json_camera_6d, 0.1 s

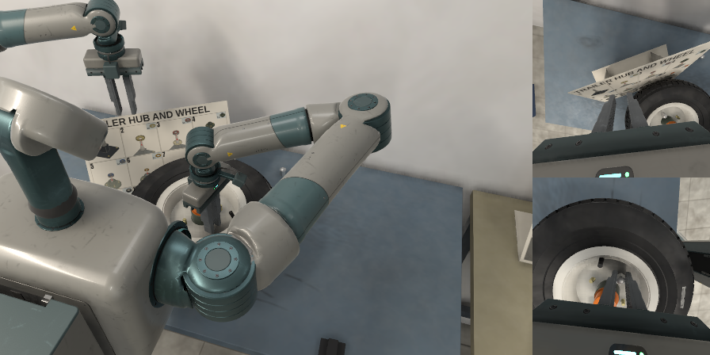R -135 117 1171, 0 70 72, -51 62 -60, 18. L -369 -182 1232, -1 69 72, 100 -4 5, 27. Base. Camera 1086, 1 -69 -72
{"right": {"position": [-0.135, 0.117, 1.171], "rotation": [0.861, 0.365, -0.353, -0.508, 0.616, -0.602], "gripper": 0.018}, "left": {"position": [-0.369, -0.182, 1.232], "rotation": [-0.058, -0.721, 0.691, 0.998, -0.036, 0.047], "gripper": 0.027}, "base": [0.000, 0.000, 0.000]}

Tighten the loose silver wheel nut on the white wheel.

{"right": {"position": [-0.139, 0.120, 1.169], "rotation": [0.385, 0.661, -0.644, -0.923, 0.271, -0.273], "gripper": 0.000}, "left": {"position": [-0.369, -0.181, 1.232], "rotation": [-0.058, -0.720, 0.691, 0.998, -0.036, 0.047], "gripper": 0.027}, "base": [0.000, 0.000, 0.000]}
